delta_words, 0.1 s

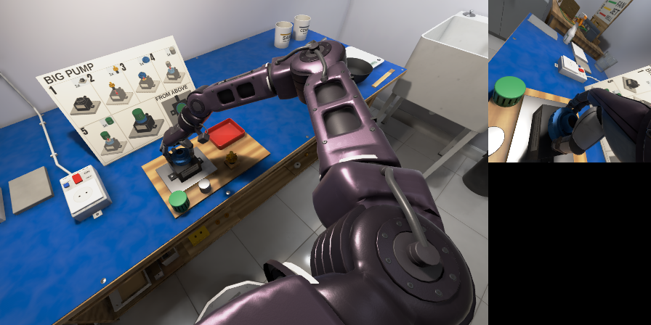R -191 485 392, 1 100 0, -99 1 -11, 49, tips 14 8 105, 21 69 105, 5 70 105, -8 36 48, -18 35 44. Base. Camera 581, 0 80 60, 100 0 0

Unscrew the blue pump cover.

R left 1 ccw 21 close 15t499518497i499492499m500491498r500501499l500501499 B500500500
